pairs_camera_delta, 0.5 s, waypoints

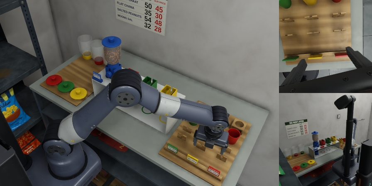R 284 221 1090, 7 60 79, 92 27 -29, 100. Base. Camera 1053, 1 -72 -69

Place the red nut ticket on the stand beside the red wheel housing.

position x=+29 y=+79 z=+2 rotation rx=+1.7 ry=+8.5 rz=+7.9 | base forward=+0 left=+0 turn_left=+0.0
